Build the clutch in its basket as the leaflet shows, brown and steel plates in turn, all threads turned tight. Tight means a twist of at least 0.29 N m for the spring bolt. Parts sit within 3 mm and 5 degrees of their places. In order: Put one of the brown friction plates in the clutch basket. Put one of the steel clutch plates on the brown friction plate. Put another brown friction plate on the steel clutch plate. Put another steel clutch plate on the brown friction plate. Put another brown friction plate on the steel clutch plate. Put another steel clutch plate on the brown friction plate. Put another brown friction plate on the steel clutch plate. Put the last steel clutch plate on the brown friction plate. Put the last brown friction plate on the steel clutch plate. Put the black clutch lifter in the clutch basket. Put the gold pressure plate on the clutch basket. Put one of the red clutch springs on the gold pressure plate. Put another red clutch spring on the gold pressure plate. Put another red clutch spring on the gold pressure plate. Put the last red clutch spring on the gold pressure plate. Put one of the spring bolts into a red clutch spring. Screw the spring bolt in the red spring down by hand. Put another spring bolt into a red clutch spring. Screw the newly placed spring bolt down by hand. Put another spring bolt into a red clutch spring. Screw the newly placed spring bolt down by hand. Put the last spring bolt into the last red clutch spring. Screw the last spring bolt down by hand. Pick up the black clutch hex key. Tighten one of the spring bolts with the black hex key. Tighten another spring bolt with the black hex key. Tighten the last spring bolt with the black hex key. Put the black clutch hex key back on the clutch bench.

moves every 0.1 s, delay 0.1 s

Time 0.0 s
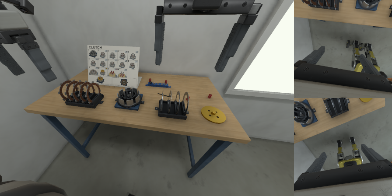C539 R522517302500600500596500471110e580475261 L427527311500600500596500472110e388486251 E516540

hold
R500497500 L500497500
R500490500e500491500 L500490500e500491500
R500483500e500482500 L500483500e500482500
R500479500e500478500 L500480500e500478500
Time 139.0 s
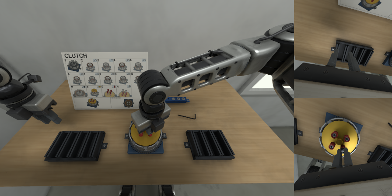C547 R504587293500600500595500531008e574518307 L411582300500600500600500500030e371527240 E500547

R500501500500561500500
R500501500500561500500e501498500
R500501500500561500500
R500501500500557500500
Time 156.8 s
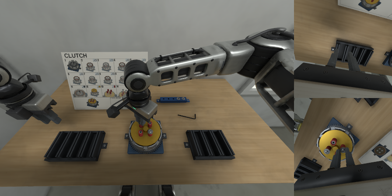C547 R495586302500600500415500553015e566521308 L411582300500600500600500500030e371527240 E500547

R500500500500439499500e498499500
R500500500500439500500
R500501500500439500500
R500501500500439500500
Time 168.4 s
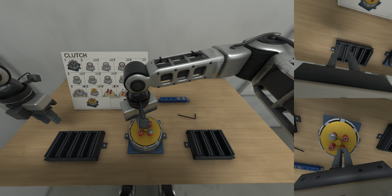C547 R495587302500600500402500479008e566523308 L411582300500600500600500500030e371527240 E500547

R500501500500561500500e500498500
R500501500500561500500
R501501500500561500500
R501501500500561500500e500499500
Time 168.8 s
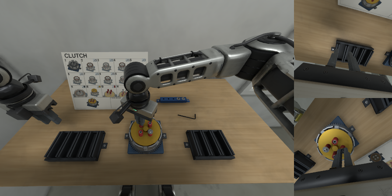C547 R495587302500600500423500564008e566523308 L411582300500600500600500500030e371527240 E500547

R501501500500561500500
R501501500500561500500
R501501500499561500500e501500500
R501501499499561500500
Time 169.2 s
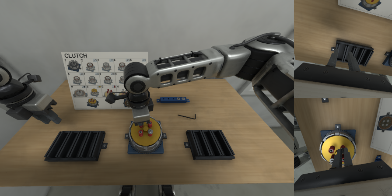C547 R495588302500600500501500600008e566523308 L411582300500600500600500500030e371527240 E500547

R501501499500561500500
R501501499500561500500e501499500
R501501499499561500500
R501501499499561500500e500499500
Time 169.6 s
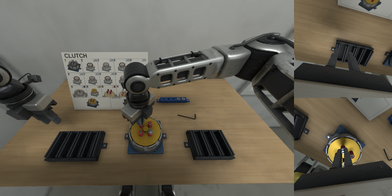C547 R495588302500600501572500570008e566523308 L411582300500600500600500500030e371527240 E500547

R501501498499560500500
R501501498500560500500e501498500
R500501498500561500500
R500501498499561501500
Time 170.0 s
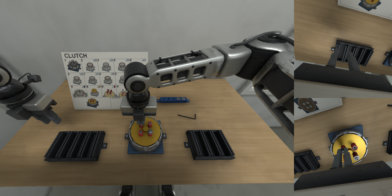C547 R495588302500600501599500488008e566522308 L411582300500600500600500500030e371527240 E500547

R500501498499561501500e501500500
R500501498499557500500
R500501499500536500500
R499501499500513500500
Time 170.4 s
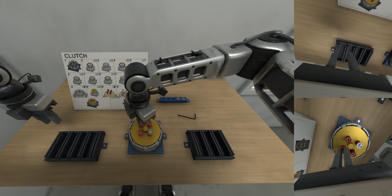C547 R495588302500600500548500412008e566523308 L411582300500600500600500500030e371527240 E500547

hold
hold
R499501499500500500510
R499501499500500500508
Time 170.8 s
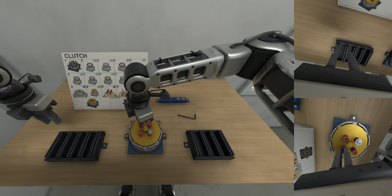C547 R495588302500600500543500410009e566523308 L411582300500600500600500500030e371527240 E500547

hold
hold
R500496500
R500489500
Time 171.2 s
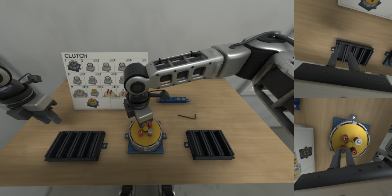C547 R495588302500600500543500410016e566523308 L411582300500600500600500500030e371527240 E500547

R504484504500491500500
R512483511500477500500
R520489518499464500500
R527501524499456500500e527500494
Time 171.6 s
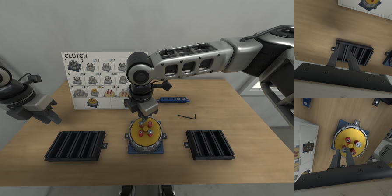C547 R499582306500600500568500427016e571520307 L411582300500600500600500500030e371527240 E500547

R530510528500452500500
R531512529500450500500
R531512529500450499500
R531513529500450499500
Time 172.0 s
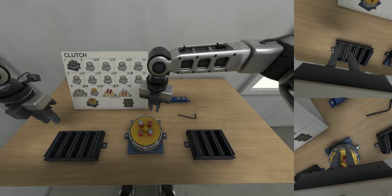C547 R512585318500600499599500490016e583522304 L411581300500600500600500500030e371527240 E500547

R530513529500450500500e518506493
R531513529500450500500e516504493
R531513529501451500500e515505493
R531513528501451500500e514507493
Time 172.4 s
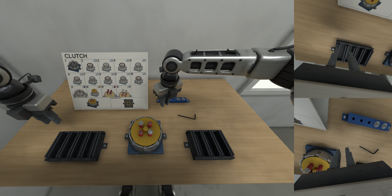C547 R526592331500600500581500558016e590526301 L411582300500600500600500500030e371527240 E500547

R530512528500450500500e511506494
R530513528500450499500e507505496
R530513529500450499500
R531512529501450500500
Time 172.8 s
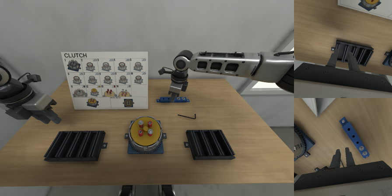C547 R539597343501600499522500598016e594528299 L411582300500600500600500500030e371527240 E500547

R528511526501455500500
R523510522500462500500
R515507515500473500500
R507503507
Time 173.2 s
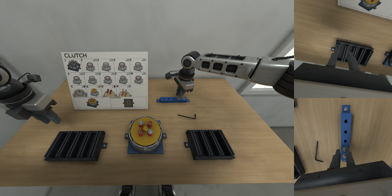C547 R549601352500600500468500595016e594531299 L411582300500600500600500500030e371527240 E500547

R502500501
hold
hold
R500510500500499499500
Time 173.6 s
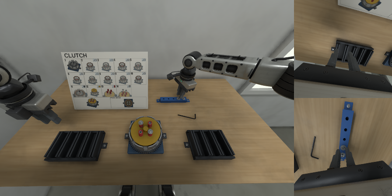C547 R549601353500600500466500594016e595531298 L411582300500600500600500500030e371527240 E500547

R499518501e496506501
R499515500500500500500e497504501
R499505500500500500484e499501500
R500500500e500499500
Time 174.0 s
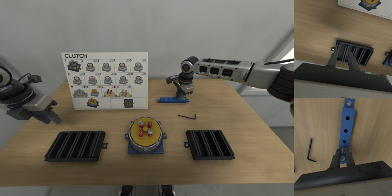C547 R549607353501600500465500594008e593534299 L411582300500600500600500500030e371527240 E500547

hold
hold
R500499500
R500492500
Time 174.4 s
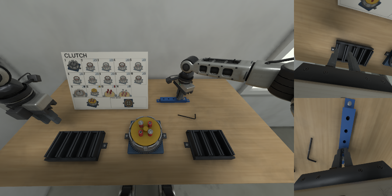C547 R549606353501600500465500593008e593533299 L411582300500600500600500500030e371527240 E500547

R498484498500497500500
R488477487500481500500
R476474473500462500500
R467476464500452500500e503486499
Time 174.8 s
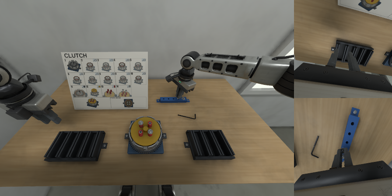C547 R544597347501600500440500580008e595529298 L411582300500600500600500500030e371527240 E500547

R463480459500450500500e498486501
R462483457499450500500
R462484457499450500500
R461483457499450500500
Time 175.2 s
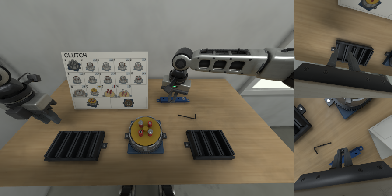C547 R528589329500600501402500518008e593524300 L411582300500600500600500500030e371527240 E500547

R461483457500450500500e479491510
R461483457500450500500e475490511
R461484457499450500500e472489511
R461484458499451500500
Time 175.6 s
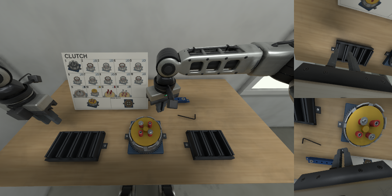C547 R511582311500600501416501446008e582521304 L411582300500600500600500500030e371527240 E500547

R462485459499451500500
R469494465500451500500
R477505473500454500500
R484513482499467501500
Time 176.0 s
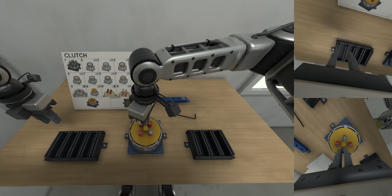C547 R498579296500600501472501404008e569520308 L411582300500600500600500500030e371527240 E500547

R489515488499481501500
R494510494500491500500
hold
hold
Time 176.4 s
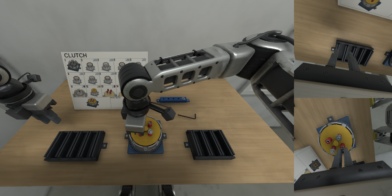C547 R494583292500600500490500400008e565522309 L411582300500600500600500500030e371527240 E500547

hold
hold
R501501501
R501503501500501500500
R501505500
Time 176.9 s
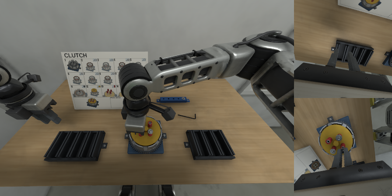C547 R495584293500600500489500401008e565523308 L411582300500600500600500500030e371527240 E500547

R500506500
R500504500e500498500
hold
hold
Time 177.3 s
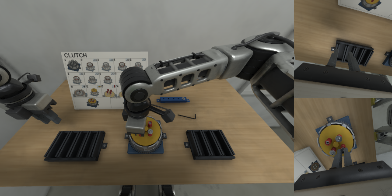C547 R495586293500600500489500401008e565523308 L411582300500600500600500500030e371527240 E500547

hold
R500503500
R500505500500504500500
R500504500500524500500
R499501500500545500500
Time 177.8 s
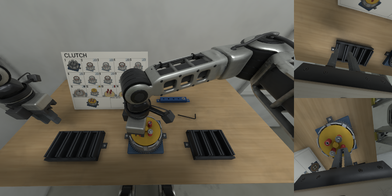C547 R495587293500600500483500402008e565523309 L411582300500600500600500500030e371527240 E500547

R500501500500556500500
R500501501500558501500
R500501501500559500500e500499500
R500501501500559500500
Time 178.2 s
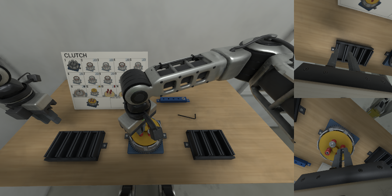C547 R495587293500600500417500444008e565524309 L411582300500600500600500500030e371527240 E500547

R500501501500559500500
R500501501500559500500
R500501501500559500500e499499500
R500501501500558500500
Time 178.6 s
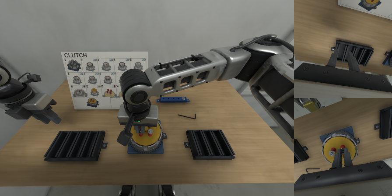C547 R495587293500600500404500527008e565524309 L411582300500600500600500500030e371527240 E500547

R500501501500558500500
R501501501500559500500
R501501501500559500500
R501501501500558500500e501499500
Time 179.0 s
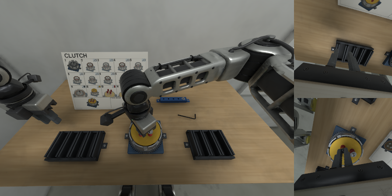C547 R495587293500600500458500591008e565525309 L411582300500600500600500500030e371527240 E500547

R501501500500558500500
R501501500500559500500
R501501500500559500500
R501501500500558500500e501499500
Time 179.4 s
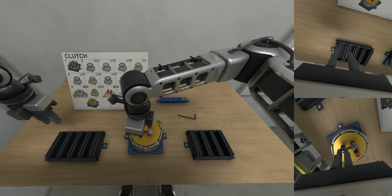C547 R495587293500600500541500591008e565526309 L411582300500600500600500500030e371527240 E500547

R501501500500558500500
R501501500500559500500
R500501500499559500500
R500501500499558500500e501499500
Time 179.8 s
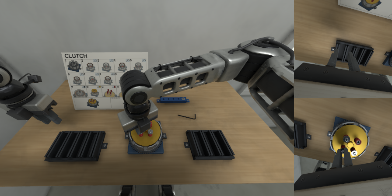C547 R495587293500600500596500528008e565526309 L411582300500600500600500500030e371527240 E500547

R500501500500558500500
R500501500500558500500
R500501500500558500500
R500501500500555500500
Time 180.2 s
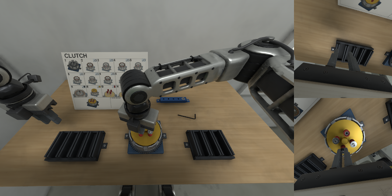C547 R495587293500600500590500456008e565525309 L411582300500600500600500500030e371527240 E500547

R500501500500535500500
R500501500500513501500
hold
R500501500500500500500
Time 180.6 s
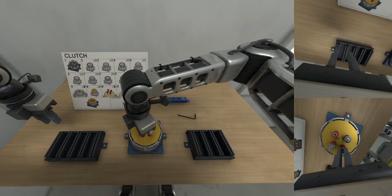C547 R495587293500600500555500417008e565526309 L411582300500600500600500500030e371527240 E500547

hold
R500501500500495500510
R500500500500475500507e500496500
R499498500500452500500
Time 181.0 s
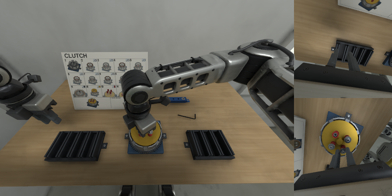C547 R495587293500600500567500425015e565526309 L411582300500600500600500500030e371527240 E500547

R499497499501441500500
R500498500501439500500
R500499500500439500500
R500499500500439499500
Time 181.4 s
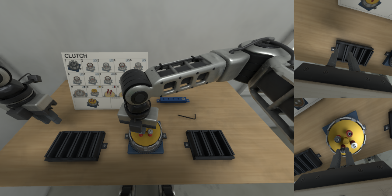C547 R495587293500600500600500493015e565525309 L411582300500600500600500500030e371527240 E500547

R500499500500439499500e498496500
R500500500500439500500
R500500500500440500500
R500500500500440500500
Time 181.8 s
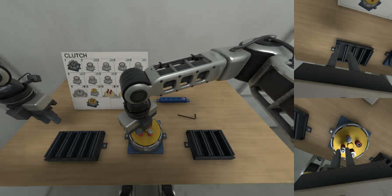C547 R495586293500600500568500573015e565524309 L411582300500600500600500500030e371527240 E500547

R500500500500439500500
R500500500500439500500e500497500
R500500500500439500500
R500500500500439500500
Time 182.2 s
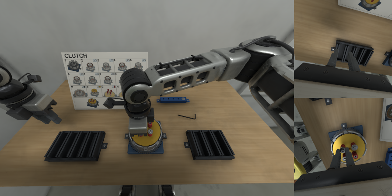C547 R495587293500600500486500599015e565525309 L411582300500600500600500500030e371527240 E500547

R500501500501439499500
R500500501501439500500
R500500500500439500500
R500500500500439500500
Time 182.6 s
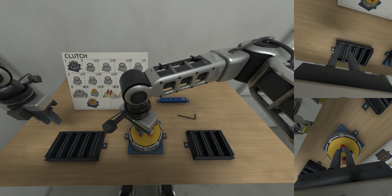C547 R495587293500600500409500541015e565525309 L411582300500600500600500500030e371527240 E500547

R500500500500439500500
R500500500500439500500e500495500
R500500500500440500500 Le500502500
R500501500501440500500
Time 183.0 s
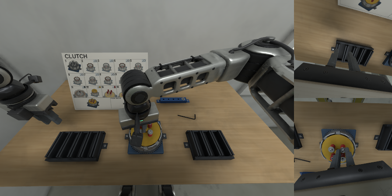C547 R495587293500600500407500464015e565525309 L411583300500600500600500500030e371527240 E500547

R500502500500439499500
R500501500500447500485
R500501500500489500500
R500501500500534500500e500497500
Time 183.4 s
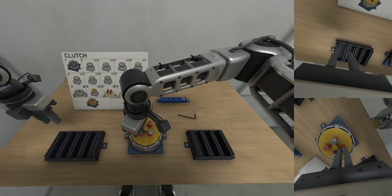C547 R495587293500600500453500412008e565525309 L411582300500600500600500500030e371527240 E500547

R500501500500556500500
R500501500500561500500
R500501500500561500500
R500501500500561500500
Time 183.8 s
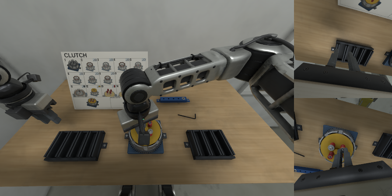C547 R495586293500600500403500478007e565524309 L411581300500600500600500500030e371527240 E500547

R500501500500561500500
R500501500500561500500e499498500
R500501500500561500500
R500501500500561500500
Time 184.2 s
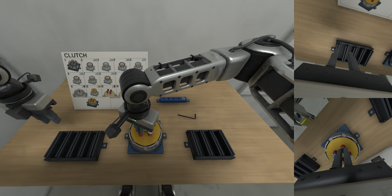C547 R495587293500600500422500562007e565524309 L411582300500600500600500500030e371527240 E500547

R500501500500561500500
R500501500500561501500
R500501500500561501500
R500501500500561500500e499499500
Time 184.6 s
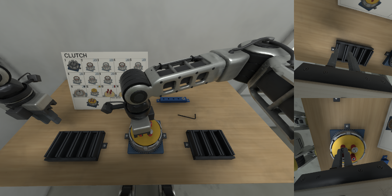C547 R495587293500600500489500599007e565525309 L411582300500600500600500500030e371527240 E500547

R500501500500561500500
R500501500500561500500
R500501500500561500500
R500501500500561500500e501501500
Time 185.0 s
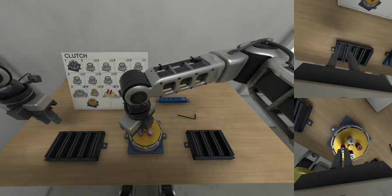C547 R495587293500600500578500563007e565526309 L411582300500600500600500500030e371527240 E500547

R500501500500561500500
R500501500500561501500
R500501500500561501500e502502500
R500501500500561500500
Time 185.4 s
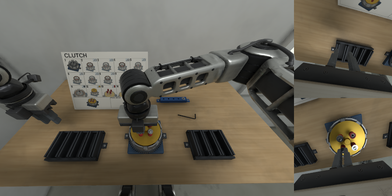C547 R495587293500600500599500489007e565526309 L411582300500600500600500500030e371527240 E500547

R500501500500561500500
R500501500500557500500e501501501
R500501500500536500500
R500501500500513500500
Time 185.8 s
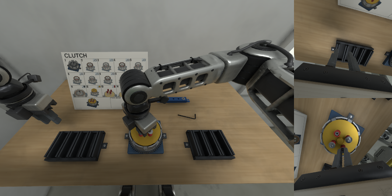C547 R495587293500600500557500418007e565527309 L411582300500600500600500500030e371527240 E500547

hold
hold
R500501500500475500510
R500500500500450500507
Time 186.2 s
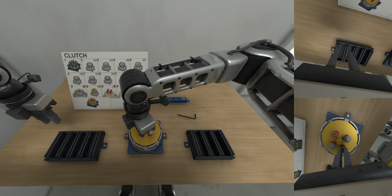C547 R495587293500600500565500424007e565527309 L411582300500600500600500500030e371527240 E500547

R500499500500439500500
R500499500500439500500e501496500
R500499500500439500500
R500499500500439500500
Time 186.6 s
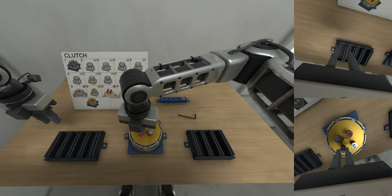C547 R495587293500600500600500492014e565526309 L411582300500600500600500500030e371527240 E500547

R500499500500439500500
R500500500500439500500
R500500500500439499500e498498500
R500500500500439499500
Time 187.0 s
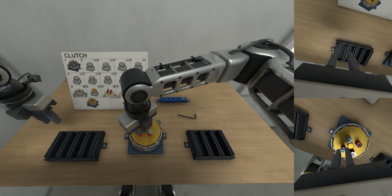C547 R495586293500600500568500573014e565526309 L411582300500600500600500500030e371527240 E500547

R500500500500439500500
R500500501500439500500e500496500
R501500501500439500500
R500500500500439500500
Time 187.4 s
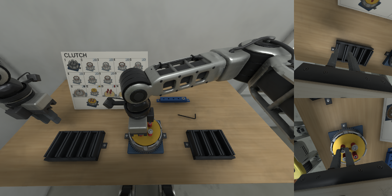C547 R495586293500600500485500599014e565525309 L411582300500600500600500500030e371527240 E500547

R500501499500440500500
R500500500500439500500
R500500500500439500500
R500500500500439500500e500497500
